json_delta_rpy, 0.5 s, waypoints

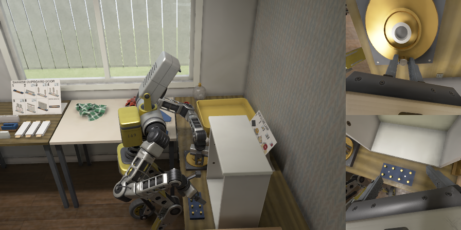R 187 -437 161, 55 15 -82, 26 -97 0, 110. L 315 -112 42, 0 0 -100, 89 -46 0, 26. Base. Camera -136 -1310 1231, 20 81 -55, 97 -24 -1

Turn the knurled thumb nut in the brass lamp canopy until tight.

{"right": {"position": {"x": 0.2, "y": 0.4, "z": 0.2}}, "left": {"position": {"x": 0.0, "y": -0.4, "z": -0.5}, "rotation": {"roll": 0.1, "pitch": 0.0, "yaw": 8.5}}, "base": {"forward": -0.2, "left": 0.0, "turn_left": 0.0}}
